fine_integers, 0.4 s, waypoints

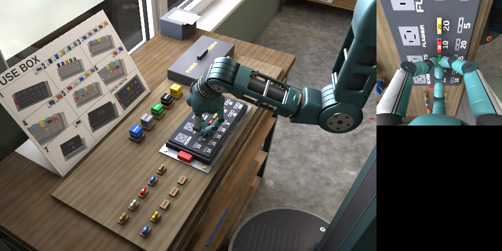R 387 -8 61, 0 1 -100, -77 64 1, 3, tips 0 -10 152, 9 5 151, -8 5 152. Base. Camera 192 638 756, 25 -66 -71, -94 -35 -1
38720,-774,6144,-13320,28434,186,334,0,-1007,15209,898,519,15141,-820,473,15162,0,0,0

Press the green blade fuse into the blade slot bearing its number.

39064,5,7383,-13328,28462,215,935,0,-1258,15130,1213,685,15076,-1085,611,15101,-16,0,1
